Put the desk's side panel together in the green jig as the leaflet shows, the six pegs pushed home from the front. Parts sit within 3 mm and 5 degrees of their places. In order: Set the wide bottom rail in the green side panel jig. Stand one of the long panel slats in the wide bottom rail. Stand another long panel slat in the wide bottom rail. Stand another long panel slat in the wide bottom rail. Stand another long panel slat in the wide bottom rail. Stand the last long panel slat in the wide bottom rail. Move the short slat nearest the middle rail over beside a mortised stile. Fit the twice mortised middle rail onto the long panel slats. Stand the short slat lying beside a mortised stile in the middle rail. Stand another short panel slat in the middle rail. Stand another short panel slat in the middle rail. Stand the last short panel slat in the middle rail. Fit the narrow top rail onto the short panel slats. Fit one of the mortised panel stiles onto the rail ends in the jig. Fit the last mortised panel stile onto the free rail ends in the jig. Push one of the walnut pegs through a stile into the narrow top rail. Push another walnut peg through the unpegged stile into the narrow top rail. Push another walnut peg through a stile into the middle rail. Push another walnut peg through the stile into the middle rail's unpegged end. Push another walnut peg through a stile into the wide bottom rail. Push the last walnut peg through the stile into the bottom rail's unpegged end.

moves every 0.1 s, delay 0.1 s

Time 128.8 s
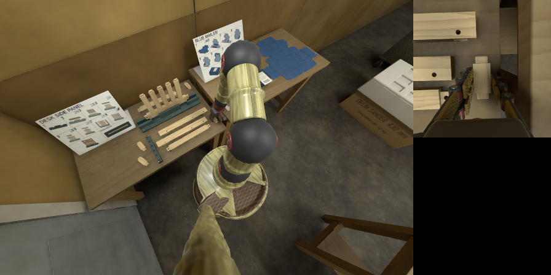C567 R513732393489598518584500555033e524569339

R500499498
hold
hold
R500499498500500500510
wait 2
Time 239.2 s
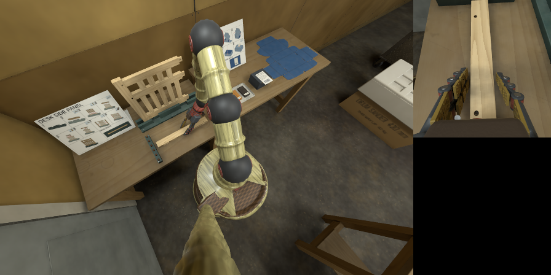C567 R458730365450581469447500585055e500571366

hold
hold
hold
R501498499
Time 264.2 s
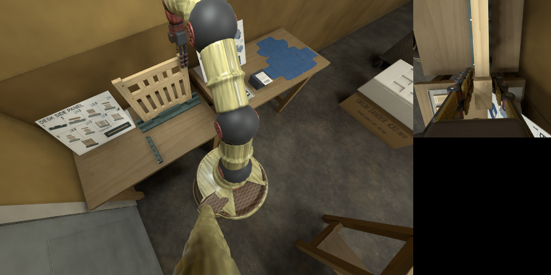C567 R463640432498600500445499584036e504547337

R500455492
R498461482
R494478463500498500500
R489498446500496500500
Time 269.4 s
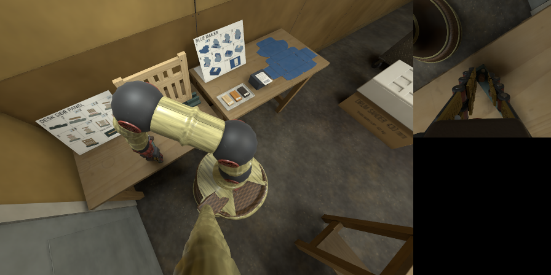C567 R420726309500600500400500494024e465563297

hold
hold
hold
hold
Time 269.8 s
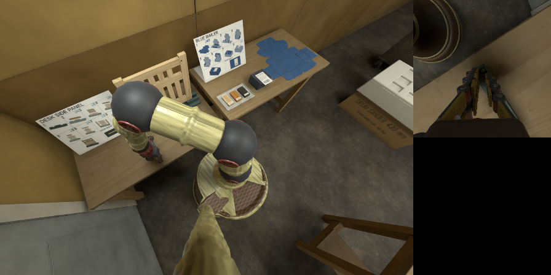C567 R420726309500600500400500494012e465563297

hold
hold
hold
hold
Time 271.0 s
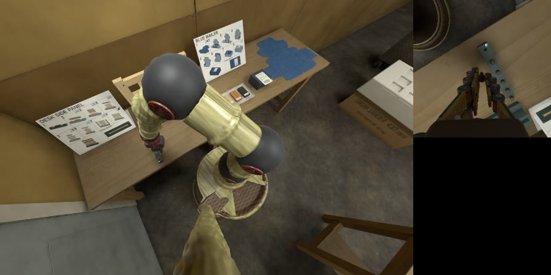C567 R427704322479598507403480489011e487547296

R530462551517503517500e550485490
R531462553519503516500
R534461556520504514500
R535463557521505512500
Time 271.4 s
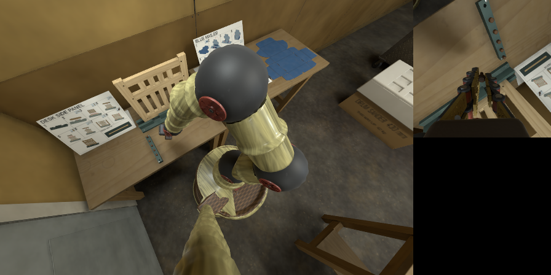C567 R438689342457585530410460485011e509541291

R534461556522506511500
R534461554523506510500
R533460553522507511500
R533461553522507512500e507505498
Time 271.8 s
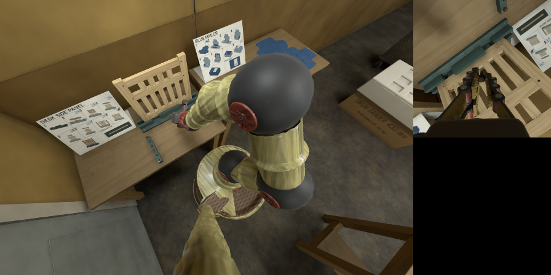C567 R449676361448568552415452478011e521540285

R532461552521507512500e502506507
R532461552521507512500
R532460552522506512500
R532460551522505511500
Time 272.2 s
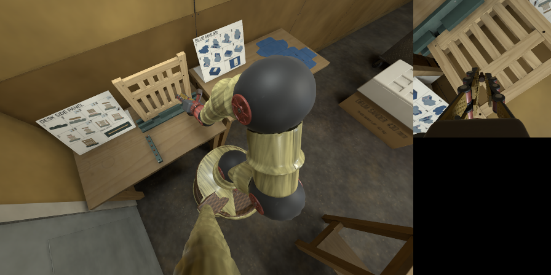C567 R463657385444536575422445469011e524541286

R529463549522503509500
R524466548520502507500
R513475544515502504500
R502483538510501502500
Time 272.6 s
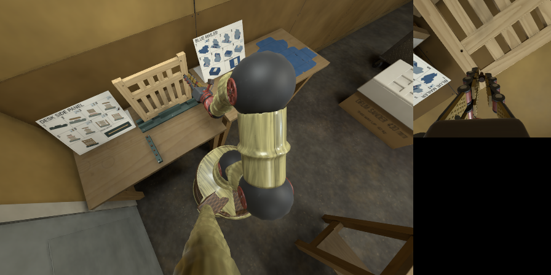C567 R474643405444507583427447456011e523547296

R495491527506501501500
R493496517
R495498508
hold
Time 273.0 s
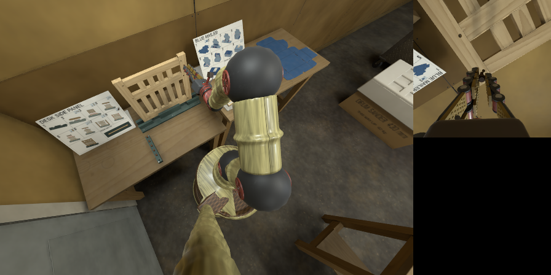C567 R472640415445500584428450453011e522551304

hold
hold
hold
hold
hold
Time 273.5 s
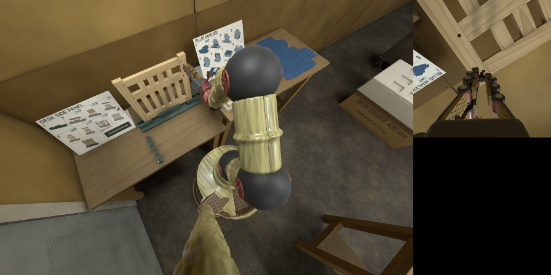C567 R471640416445500584428450453011e521551305

hold
R500499498
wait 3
R500498500
R499497502
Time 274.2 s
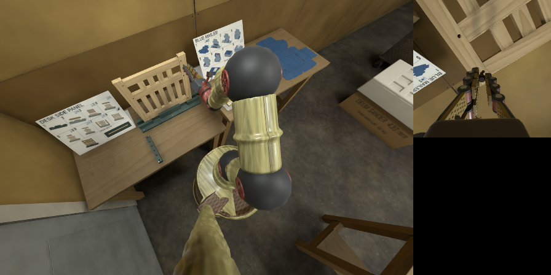C567 R471640416445500584428450453011e521551305

R498497503
R497497504
R497497504
R497497504
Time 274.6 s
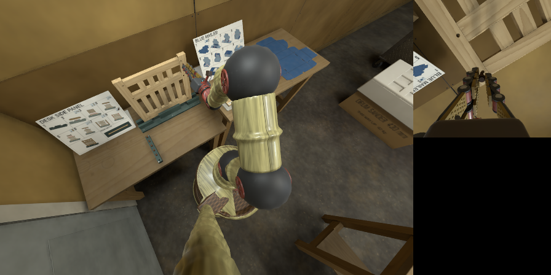C567 R470640417445500584428450453011e521551306

R498497503
R498497503
R497497503501500500500
R497498504
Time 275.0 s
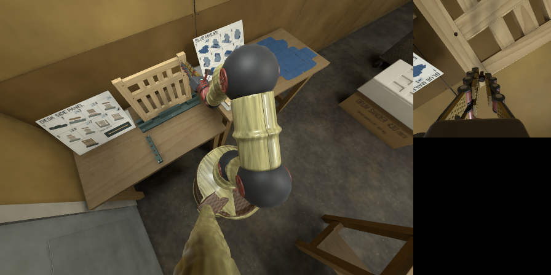C567 R469639419445500584428450453011e520551306

R497498504
R498498504
R498498503
R498499504
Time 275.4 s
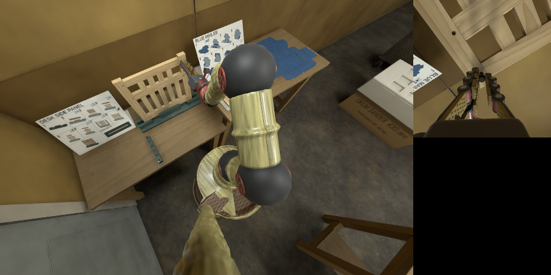C567 R467639421445500584428450452011e520551308

R497498504
R497498504
R497499504
R497499504
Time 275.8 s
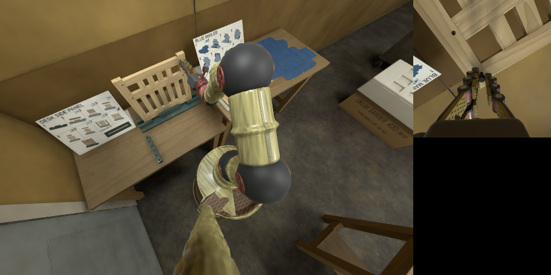C567 R466639423445500584428450452011e519552309

R496499505
R497499504
R498499504
R498499503
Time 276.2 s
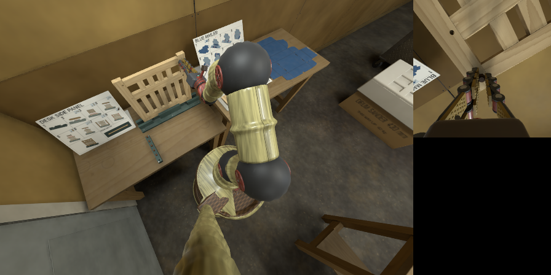C567 R465639425445499584428450452011e518553311

R497499504
R497499504
R497499503
R499499501
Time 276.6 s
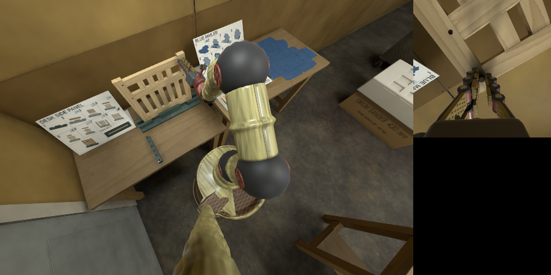C567 R463639427445499584428450452011e518553312

R501499499
R502499497
R502499496
hold
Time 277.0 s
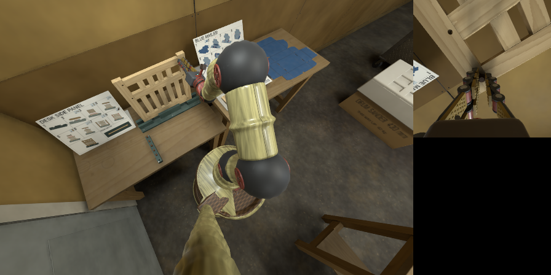C567 R464639427445499584428450452011e518553312

hold
hold
R500498499500500500510
R501498499500500500509
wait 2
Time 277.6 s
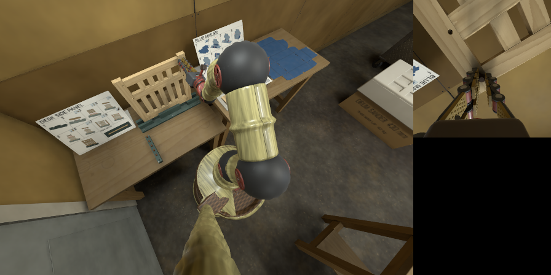C567 R464639426445500584428450452011e518553312

hold
R500498499
R501498498
R506498491
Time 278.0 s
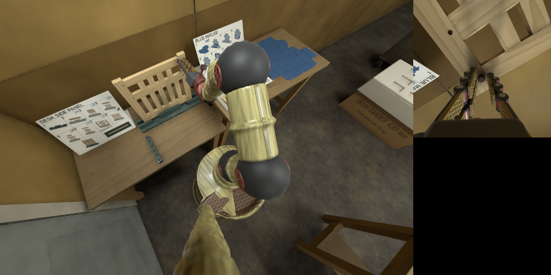C567 R464639426445500584428450452020e518553312

R510499482499500500504
R510504469496500499500
R505511460493501497500
R492522454488501493500
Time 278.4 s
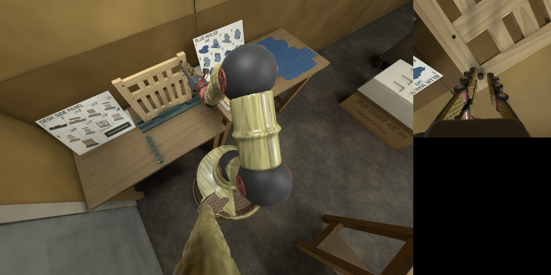C567 R467640417445503584427449455021e520551306

R478530452483501490500
R471535451481499487500
R470536450482496485500
R472536450482494484500
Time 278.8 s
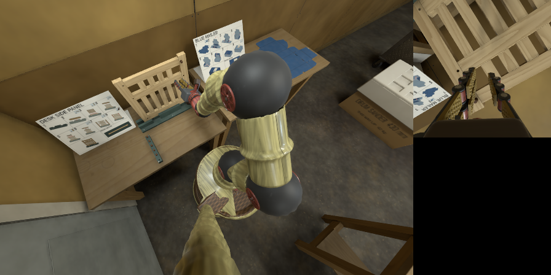C567 R460651401448526581420451465024e520545294

R472535450482492485500
R472535450482491485500
R472536450482490486500
R471536449482489486500
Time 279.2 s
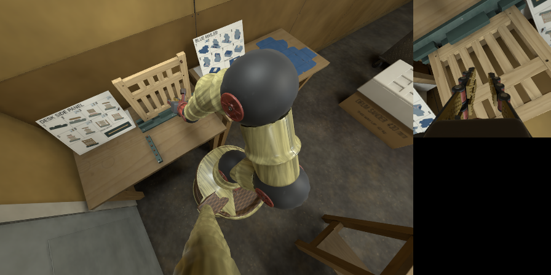C567 R449667380451556567413461468024e519541289

R471536449482489487500
R471535449482489487500
R473534450482489487500
R477528458485490488500
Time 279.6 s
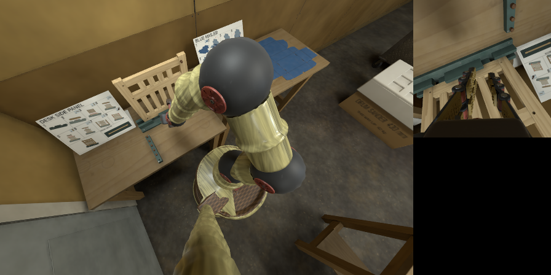C567 R436684357457581540411471464024e511540293

R481521466489492490500
R483517469491493491500
R484515471493494492500
R486512477495495493500
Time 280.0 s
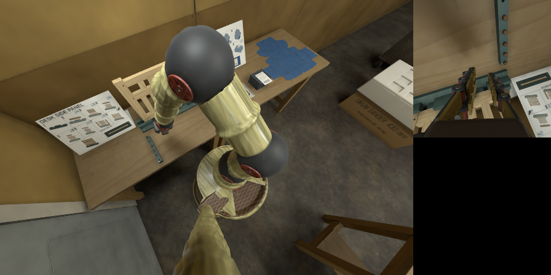C567 R429694343467592522412478458024e498540299

R488510481496496494500
R490509483496496495500
R492510482496496495500
R492510484496496495500
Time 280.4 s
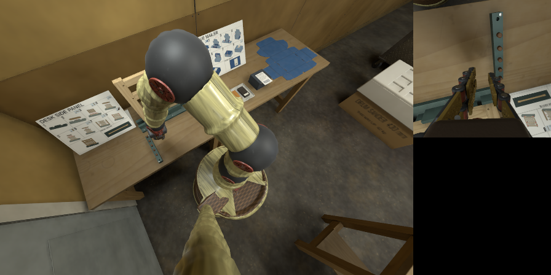C567 R424699336474595515413483454024e489542301

R492510483496496494500
R487516475494495491500
R482524465493493486500
R481528464493494486500
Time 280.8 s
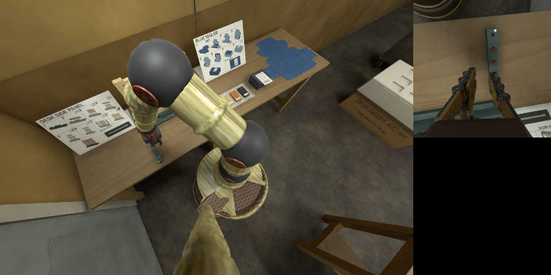C567 R420704329482598508414489450024e481545301

R485527471495496489500
R493522483497498493500
R498516492
R501508498499500500500
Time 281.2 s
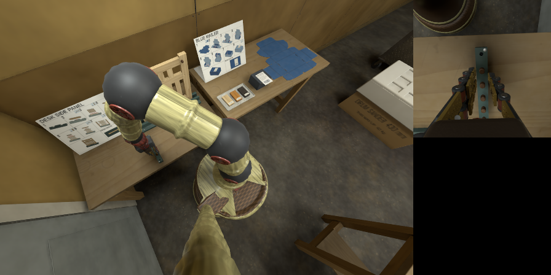C567 R415716317500600501416501445024e466555300

hold
R501499500
hold
hold
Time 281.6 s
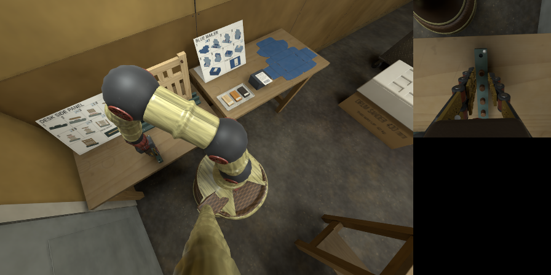C567 R414718316500600500416500445024e463557301

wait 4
Re481491508
R502497501
hold
hold
hold
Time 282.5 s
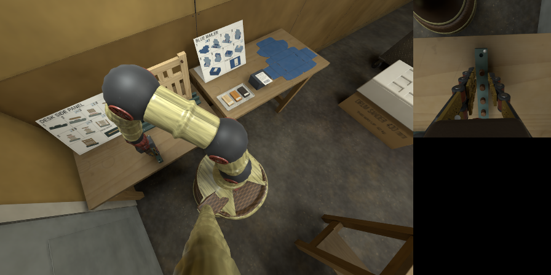C567 R415717317500600500416500445024e464557301

R501505500
R500511500500501500500
R501515500
R501515500
R502512499
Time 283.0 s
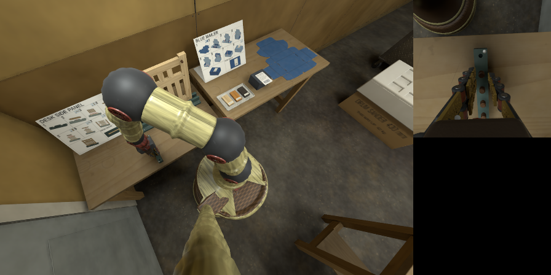C567 R414721317500600500416500446024e461559302

R501508500
R501503500
hold
hold
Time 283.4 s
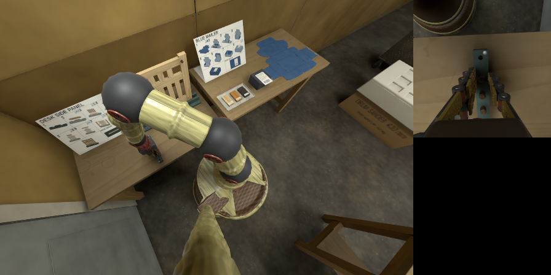C567 R415726317500600500416500446024e459563303

R501498500500500500476
hold
hold
hold
hold
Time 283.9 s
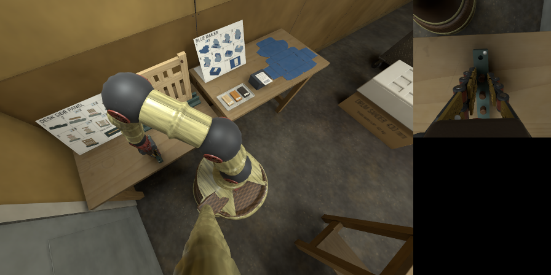C567 R414726317500600500416500446019e459563303

hold
hold
hold
hold
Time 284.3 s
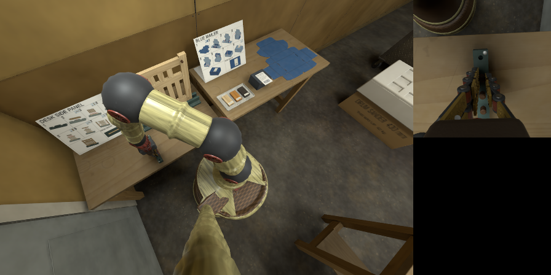C567 R414726317500600500416500446011e459563303

hold
R501488500
R501476500500499500500
R501462503502496497500
R501455507504492492500
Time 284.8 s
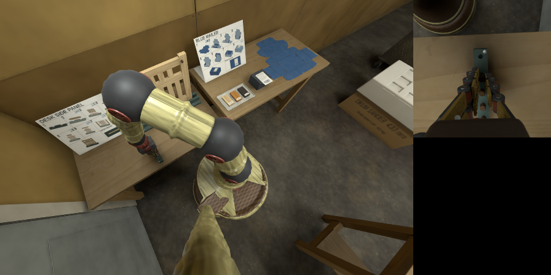C567 R415722317500600500416500446011e461559302

R499452516510486485500
R498453524516480479500
R497453529522477478500
R497452531526476481500
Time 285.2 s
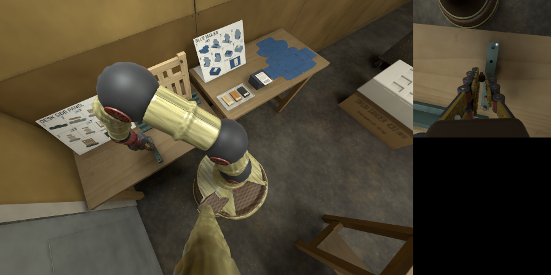C567 R414706321513599510426516435011e464552297

R497450531529476487500
R496449531531476492500
R495448530532476496500
R495449530532476500500
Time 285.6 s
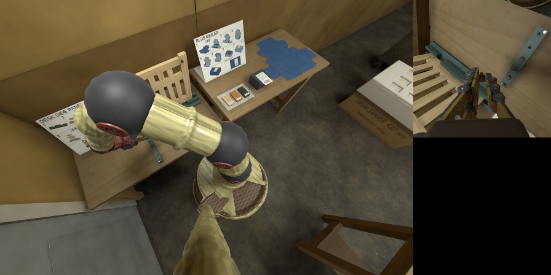C567 R413684335523581555461559429011e466549288

R494449529532476506500
R494450529531476510500
R494450528529476514500
R493450527527477518500
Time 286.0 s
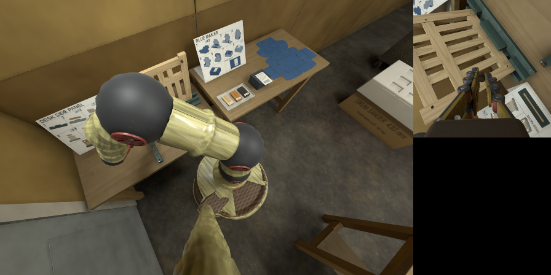C567 R410664348495549587477584451011e476545283

R493452527523477521500
R492456527520478521500
R489466528514482517500
R487478528508487513500
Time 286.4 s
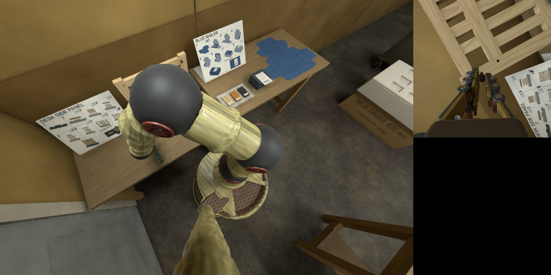C567 R406645360458513590465589471011e486545288

R487488524504492507500
R491495517
R496498508
R500498502
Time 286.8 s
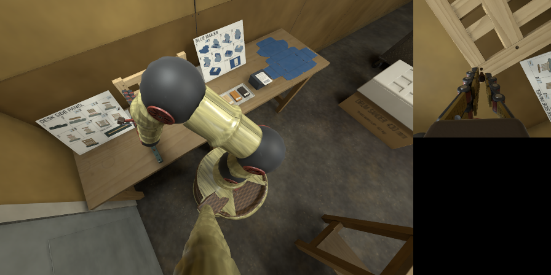C567 R400639369446501584459587473011e486547294

hold
hold
hold
hold
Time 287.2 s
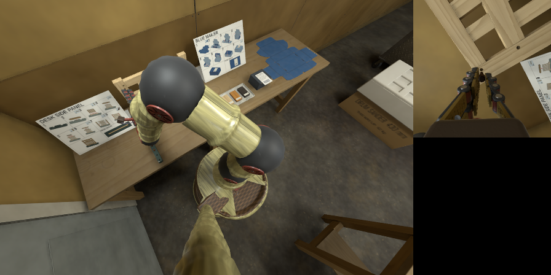C567 R400639370446501584459587473011e486547294

hold
R501498501
R500498503
R499498505500499501500
R499498505
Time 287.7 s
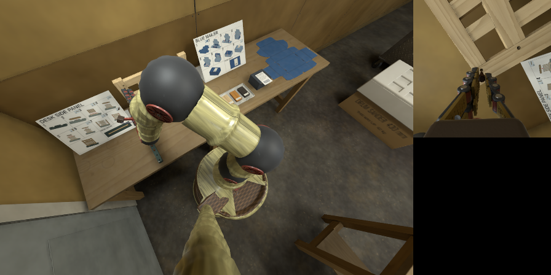C567 R399639371446501584459587473011e486547295

R500499505
R500499505
R499498505500499500500
R499498505
